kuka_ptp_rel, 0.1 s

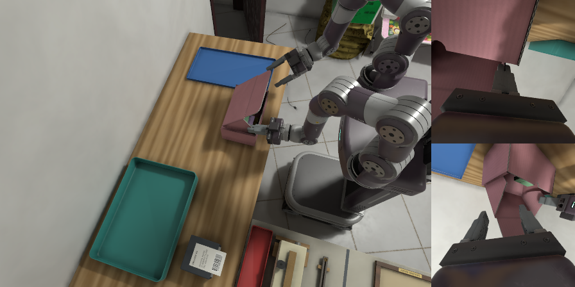R joints 13 1 54 119 -49 -59 -12, 436 -130 194, 74 49 -45, -64 72 -27, 67. L joints -29 13 84 85 31 -80 3, 469 93 126, 98 5 -19, -5 100 -4, 2. Torso joints 696. Base. Camera 357 572 1056, 22 -37 -90, -94 -32 -11

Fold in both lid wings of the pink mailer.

R: PTP_REL {A1 -0.92, A2 -2.29, A3 -4.60, A4 1.65, A5 -4.01, A6 3.42, A7 5.07}
L: GRIP(0.0)
